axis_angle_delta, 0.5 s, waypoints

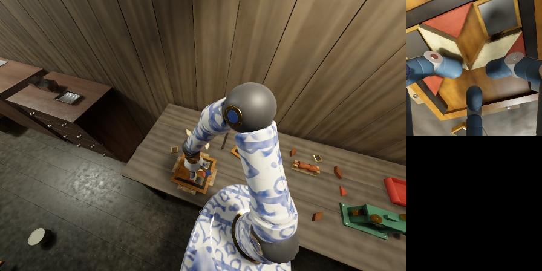R 248 309 845, 1 0 -100, -64 77 0, 28, tips 0 -22 132, 19 11 132, -19 11 132. Base. Camera 6 175 1583, 52 19 -83, 34 -94 0

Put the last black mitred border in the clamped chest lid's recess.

position: 5.5 0.6 -0.4; rotation: -0.01 -0.01 1.00 43.3; gripper: 2.8; thumb: 0.0 0.0 0.1; index: 0.0 -0.1 0.0; middle: 0.0 0.0 0.0
